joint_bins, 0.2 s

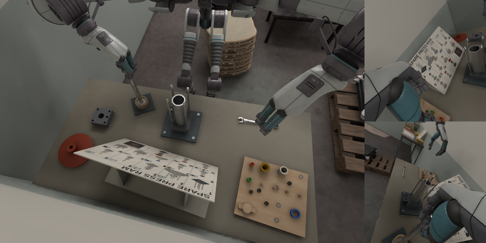R joints 131 76 -72 128 110 -68 -6, 560 -229 240, 2 4 -100, 50 87 4, 8, tips 22 43 152, 35 71 154, 9 72 154. L joints 135 63 -72 104 101 -77 -1, 723 272 304, 0 0 -100, -71 70 0, 56, tips 21 -20 153, 34 -97 155, 9 -97 154. Torso joints 285. Base. Camera 999 88 789, -42 -13 -90, -16 98 -6

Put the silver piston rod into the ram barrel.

130 126 130 126 130 124 129 0 128 128 128 128 128 128 128 128 128 128 128 128 128 128 128 128 120 128 128 128 128 128 128 128 128 128 128 128 128 128
